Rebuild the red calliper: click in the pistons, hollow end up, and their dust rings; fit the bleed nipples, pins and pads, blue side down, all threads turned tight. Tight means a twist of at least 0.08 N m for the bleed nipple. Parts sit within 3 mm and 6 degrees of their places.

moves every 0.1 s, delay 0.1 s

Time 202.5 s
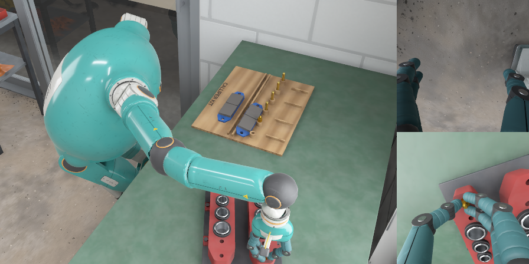C543 R536718382500600500406500534001t500490645i512509646m488509646e478679425 L434893644501600500509500400126t500575645i512426647m488426647e411765660

hold
Rt500509496
Rm500493497
R500500500500499500500t500505498i500497499m500496499
R500500500500497500500t500499500i500499500m500500499
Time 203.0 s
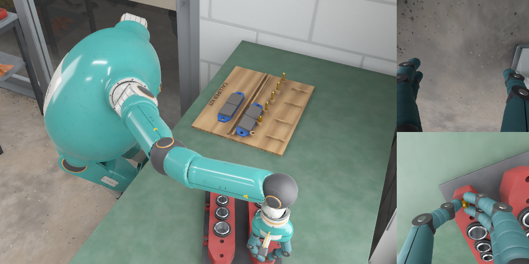C543 R536718382500600500407500536002t500490645i512509647m488509647e478679425 L434893644501600500509500400126t500575645i512426647m488426647e411765660

R500499500500496500500t500498500i500502500m500502500
R500499500500496500500t500497500i500503500m500503500
R500499501500484500500t500497500i500504500m500504500
R499500502500462500500t500493500i500508500m500508500
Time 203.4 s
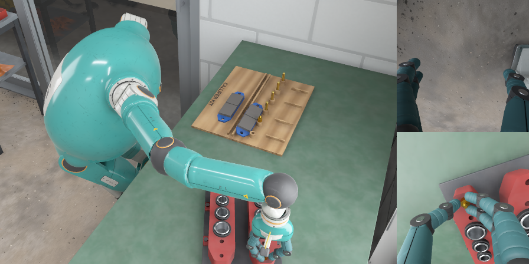C543 R536717382500600500404500529007t500487646i512512647m488512647e478679425 L434893644501600500509500400126t500575645i512426647m488426647e411765660

R499500501500446500500i500508499m500508500
R499500501500441500500m500504500
R500500501500440500500i500502500
R499500501500440500500
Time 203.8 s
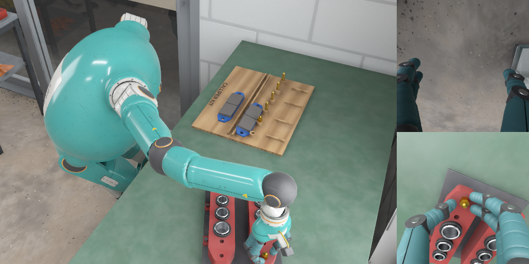C543 R536717383500600500412500453021t500481646i512519646m488519647e477679425 L434893644501600500509500400126t500575645i512426647m488426647e411765660

R499500501500440500500i500499500
R499500500500440500500
R499500500500439500500
R499500500500439500500e498496501
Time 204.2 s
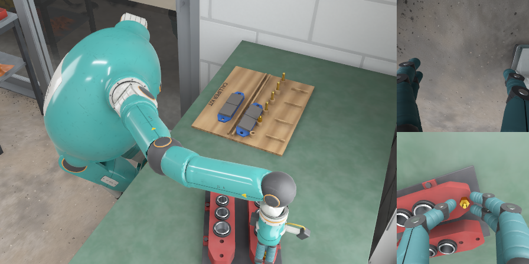C543 R535717383500600500480500402021t500481646i512519647m488519647e477678425 L434893644501600500509500400126t500575645i512426647m488426647e411765660

R499500500500440500500
R499500499500440500500
R498500499500440500500
R499500499500440500500
